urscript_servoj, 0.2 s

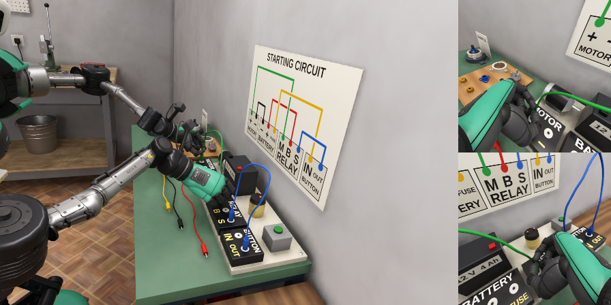R joints 80 32 -79 94 23 -69 129, 668 -50 68, 48 48 -74, 71 -70 1, 0, tips 18 36 106, 19 55 108, 7 43 74, -10 40 66, -21 39 59. L joints 94 48 -97 105 -151 74 -32, 644 185 68, 60 -32 -73, -47 -88 0, 0, tips 18 -36 106, 19 -54 108, 7 -44 73, -10 -41 65, -21 -39 58. Torso joints 216. Base. Camera 507 -683 482, 23 88 -41, 97 -21 9
servoj([1.3936, 0.5521, -1.3813, 1.6361, 0.4026, -1.2102, 2.2461]) # right
rq_move(255) # right
set_thumb([0.018, 0.036, 0.106]) # right
set_index([0.019, 0.055, 0.108]) # right
set_middle([0.007, 0.043, 0.074]) # right
set_ring([-0.010, 0.040, 0.066]) # right
set_little([-0.021, 0.039, 0.059]) # right
servoj([1.6457, 0.8328, -1.7009, 1.8304, -2.6426, 1.3001, -0.5619]) # left
rq_move(255) # left
set_thumb([0.018, -0.036, 0.106]) # left
set_index([0.019, -0.054, 0.108]) # left
set_middle([0.007, -0.044, 0.073]) # left
set_ring([-0.010, -0.041, 0.065]) # left
set_little([-0.021, -0.039, 0.058]) # left
set_torso([0.216])
set_base([0.000, 0.000, 0.0000])

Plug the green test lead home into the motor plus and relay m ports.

servoj([1.3746, 0.5421, -1.3891, 1.6122, 0.3860, -1.1909, 2.2523]) # right
rq_move(254) # right
set_thumb([0.019, 0.045, 0.103]) # right
set_index([0.021, 0.045, 0.103]) # right
set_middle([0.007, 0.043, 0.071]) # right
set_ring([-0.010, 0.040, 0.063]) # right
set_little([-0.020, 0.039, 0.056]) # right
servoj([1.6255, 0.8211, -1.7097, 1.8087, -2.6525, 1.2841, -0.5536]) # left
set_thumb([0.018, -0.044, 0.102]) # left
set_index([0.021, -0.045, 0.103]) # left
set_middle([0.007, -0.044, 0.070]) # left
set_ring([-0.010, -0.041, 0.062]) # left
set_little([-0.021, -0.039, 0.056]) # left
set_base([0.000, 0.000, -0.0003])
